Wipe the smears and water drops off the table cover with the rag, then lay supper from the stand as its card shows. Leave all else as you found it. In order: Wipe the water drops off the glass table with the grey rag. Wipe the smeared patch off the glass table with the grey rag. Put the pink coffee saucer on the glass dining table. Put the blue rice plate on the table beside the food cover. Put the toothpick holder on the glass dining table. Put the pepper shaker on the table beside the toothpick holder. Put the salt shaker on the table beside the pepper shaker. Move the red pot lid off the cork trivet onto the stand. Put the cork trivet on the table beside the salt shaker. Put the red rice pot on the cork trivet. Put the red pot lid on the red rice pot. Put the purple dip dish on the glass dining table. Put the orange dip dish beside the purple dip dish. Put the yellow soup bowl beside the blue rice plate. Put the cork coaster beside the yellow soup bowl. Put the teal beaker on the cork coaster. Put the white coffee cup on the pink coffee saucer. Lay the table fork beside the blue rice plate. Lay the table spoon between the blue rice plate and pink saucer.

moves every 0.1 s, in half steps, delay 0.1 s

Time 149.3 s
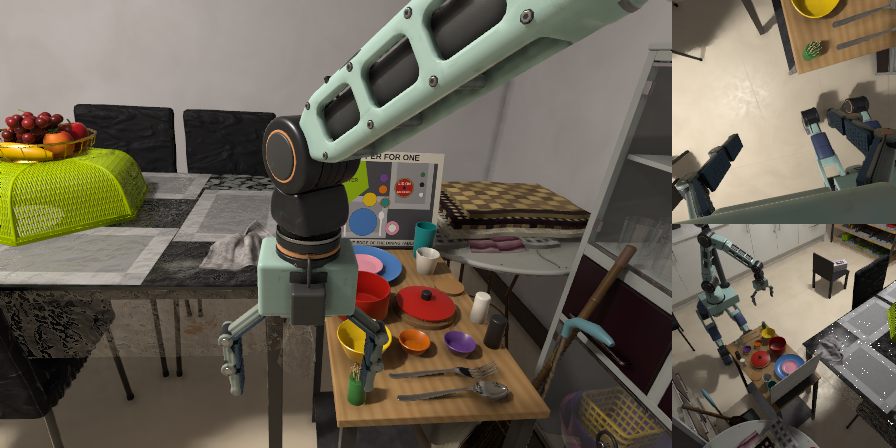C524 R496590335499600501600500509138e547478277

hold
R500496500
R500486500e500486500
R500470500e499468502
R500458500e500456500
R500450500e503456497
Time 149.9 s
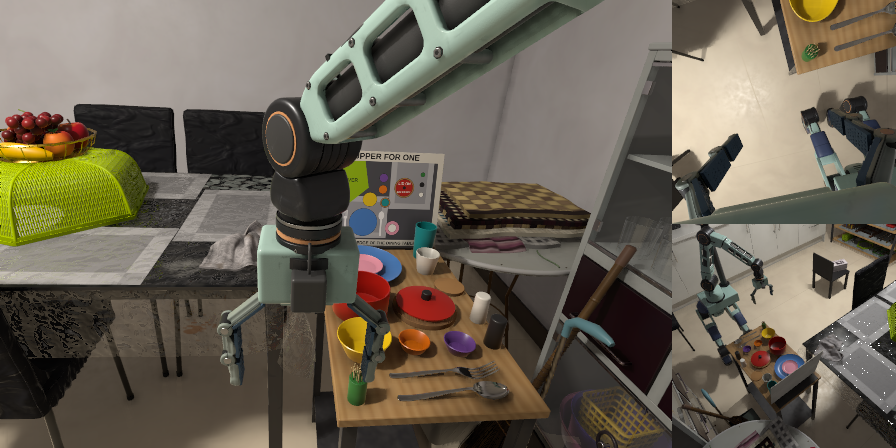C524 R496585335499600501600501509138e548474277

R500450500e503458497
R500456500e501460498
R500460500e500460500
R500458500e500460500
R500460500e500460500
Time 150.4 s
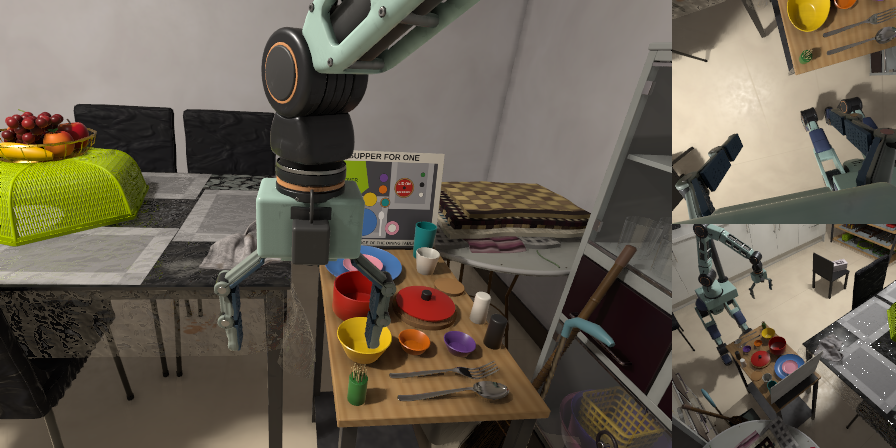C524 R496573335499600501600500509138e548463276

R500462500e500460500
R500464500e499460502
R500462500e499460502
R500464500e499460502
R500474500e496464505
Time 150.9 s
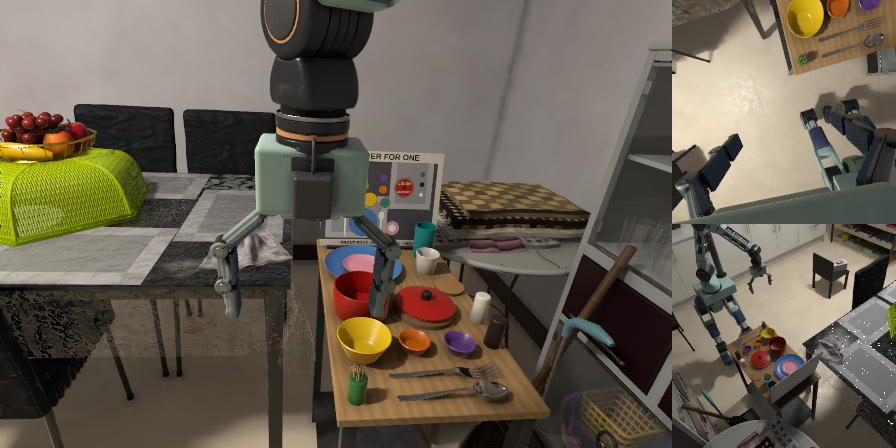C524 R496562335499600501600501509138e548452276

hold
hold
hold
hold
hold
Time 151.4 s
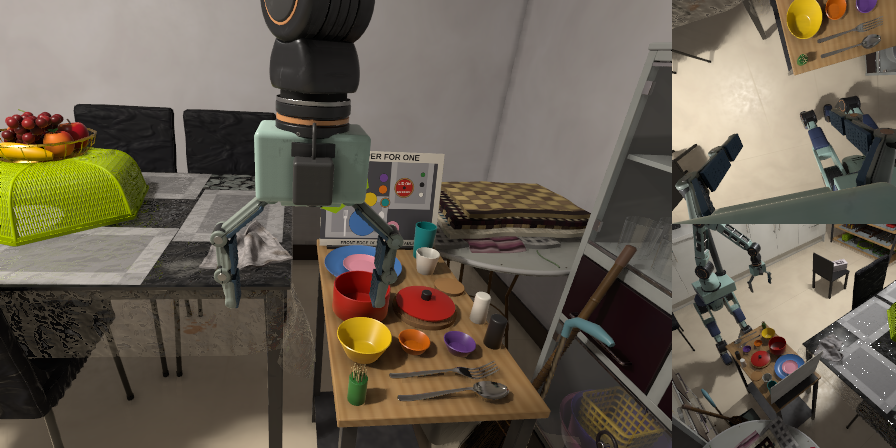C524 R496560335499600501600500509138e547447277

R520500517506498500500
R541502535512498502500
R561502552517498504500
R572502561520496504500
R577502567523496504500
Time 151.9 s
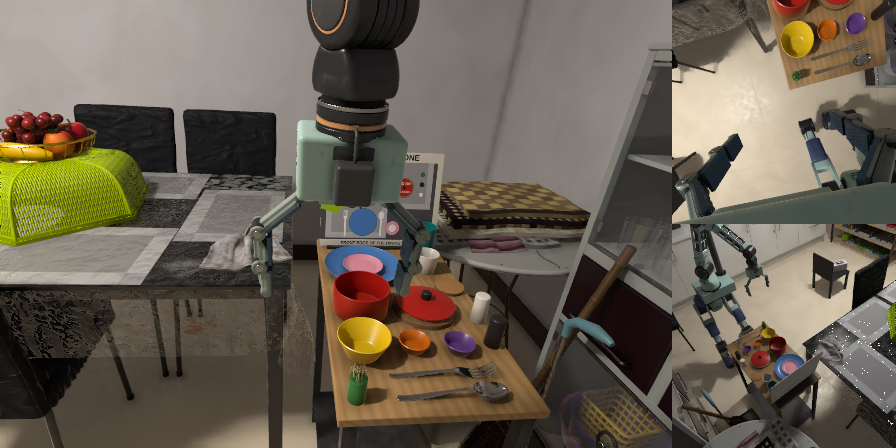C524 R506560343498599510599501511138e551446275

R580504570524496502500
R580502567524496502500
R580502567524496502500
R580502570524494502500
R580504570524496502500
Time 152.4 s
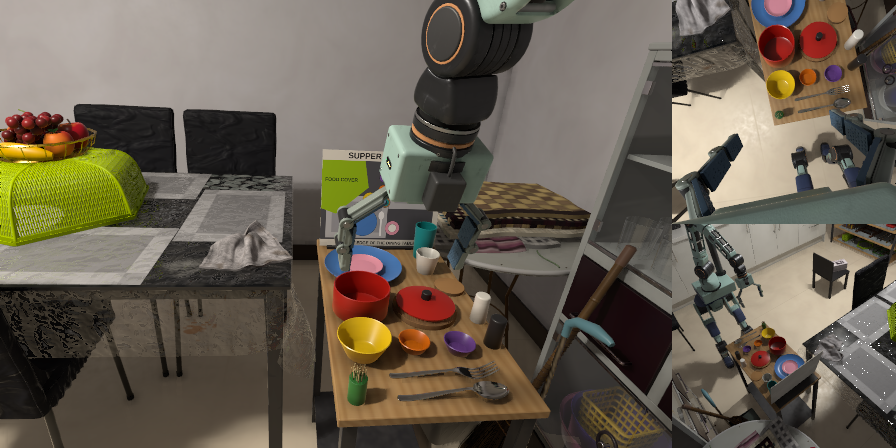C524 R528561362494595531599501516138e559445273

R578504569525496505500
R578504569525496505500
R576502564523496504500
R568502560520496501500
R554502545516498500500
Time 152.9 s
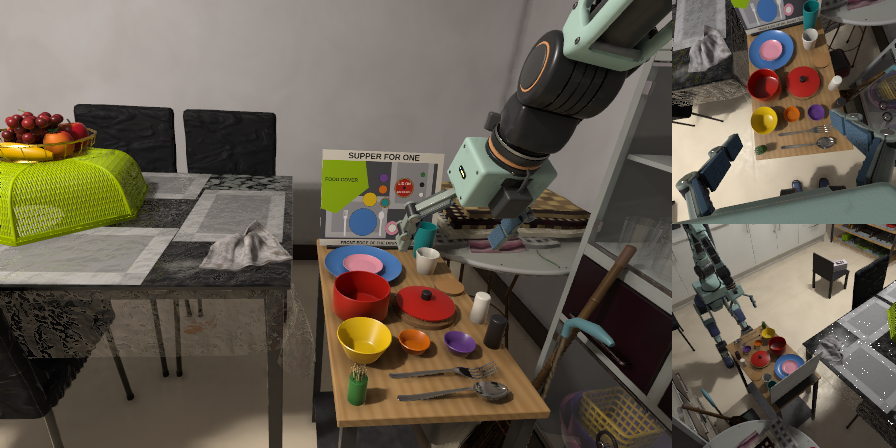C524 R548562379488586550598501520138e562445277

R537502531513500500500
R518500515
hold
R497500500
hold
